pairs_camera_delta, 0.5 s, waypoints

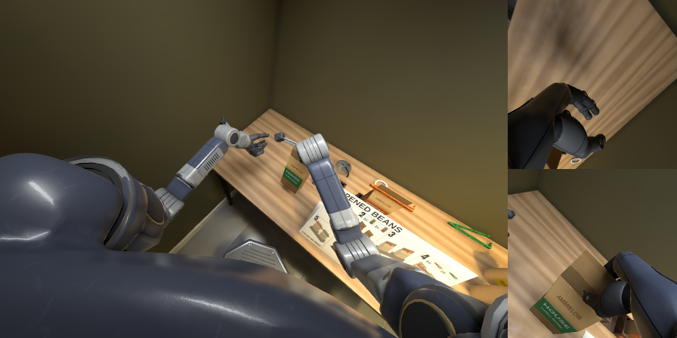R 194 -39 663, 0 49 87, 51 -75 42, 0, tips 16 41 123, 20 52 126, 5 49 125, -12 45 121, -27 49 110. L 50 -134 769, 83 -35 44, 19 -56 -81, 31, tips 15 -24 125, 24 -70 126, 6 -70 125, -10 -40 66, -22 -39 59. Base. Head 17 61. Camera 1621, 0 -49 -87

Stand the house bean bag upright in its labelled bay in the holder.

R: position x=+88 y=-31 z=-61 rotation rx=-0.2 ry=+0.3 rz=+0.3 thumb thumb_x=+4 thumb_y=+34 thumb_z=-19 index index_x=-1 index_y=-22 index_z=-11 middle middle_x=+0 middle_y=-9 middle_z=-5 ring ring_x=+1 ring_y=-3 ring_z=-2 | L: position x=+1 y=+0 z=+0 grip=+1 thumb thumb_x=+0 thumb_y=+1 thumb_z=+0 index index_x=+0 index_y=+0 index_z=+0 middle middle_x=+0 middle_y=-1 middle_z=+0 ring ring_x=+0 ring_y=+0 ring_z=+0 little little_x=+0 little_y=+0 little_z=+0 | base forward=+0 left=+0 turn_left=+0.0
